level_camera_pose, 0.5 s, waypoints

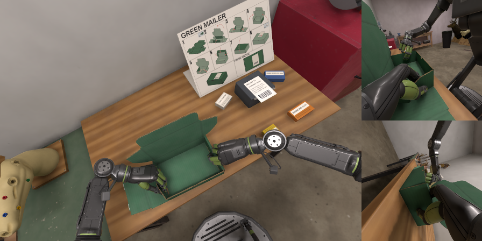R 16 693 199, -58 75 33, -76 -35 -54, 5, tips 16 39 122, 23 60 123, 8 58 125, -10 43 56, -22 42 51. L -192 699 73, 41 81 -42, -90 27 -35, 0, tips 19 -44 124, 19 -57 126, 4 -51 125, -12 -46 121, -28 -50 109. Base. Camera 729, -15 88 46, 99 17 0
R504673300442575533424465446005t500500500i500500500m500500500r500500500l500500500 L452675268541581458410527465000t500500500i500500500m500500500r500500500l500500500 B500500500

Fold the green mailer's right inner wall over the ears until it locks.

R504676300448577536420471447000t504529485i499487496m497485491 L452677268542579454411526464000t498474487i501518492m500509495r501500500l501500500
